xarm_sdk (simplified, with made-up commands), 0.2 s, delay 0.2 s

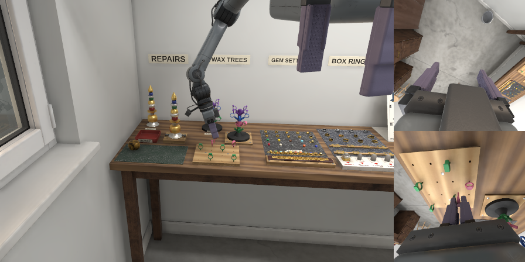R 122 -478 70, -26 21 -94, -26 -96 -14, 11. L 291 448 562, 0 0 -100, 0 -100 0, 94. Base. Camera 514 715 628, -23 -89 -39, -97 25 -1
right.set_servo_cartesian([121.7, -478.4, 70.3, -171.7, 17.6, -12.5])
right.set_gripper_position(100)
left.set_servo_cartesian([291.4, 447.9, 561.5, 180.0, 0.1, -0.1])
left.set_gripper_position(850)
base.move(0.0, 0.0, 0.0)

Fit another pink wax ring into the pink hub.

right.set_servo_cartesian([53.8, -507.4, 136.7, -169.0, 10.3, -6.1])
right.set_gripper_position(90)
left.set_servo_cartesian([291.7, 447.9, 561.6, 180.0, 0.0, -0.1])
